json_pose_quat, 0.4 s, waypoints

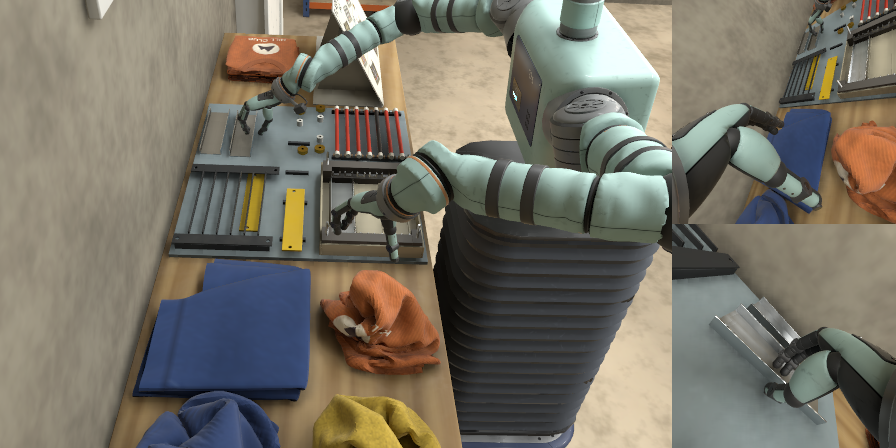R 626 -321 26, 17 -1 -99, 99 -1 17, 19, tips 13 24 104, 20 55 105, 5 55 105. L 392 332 260, -1 0 -100, -77 64 0, 81, tips 13 10 103, 18 -89 104, 3 -90 105. Base. Camera 477 1063 927, -4 -75 -66, -100 1 5
{"right": {"position": [0.626, -0.321, 0.026], "rotation": [0.064, 0.709, 0.700, 0.058], "gripper": 0.019, "thumb": [0.013, 0.024, 0.104], "index": [0.020, 0.055, 0.105], "middle": [0.005, 0.055, 0.105]}, "left": {"position": [0.392, 0.332, 0.260], "rotation": [0.003, 0.422, -0.906, -0.001], "gripper": 0.081, "thumb": [0.013, 0.010, 0.103], "index": [0.018, -0.089, 0.104], "middle": [0.003, -0.090, 0.105]}, "base": [0.000, 0.000, 0.000]}

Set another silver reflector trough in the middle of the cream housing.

{"right": {"position": [0.625, -0.321, 0.026], "gripper": 0.010, "thumb": [0.013, 0.028, 0.104], "index": [0.020, 0.051, 0.105], "middle": [0.005, 0.049, 0.105]}}
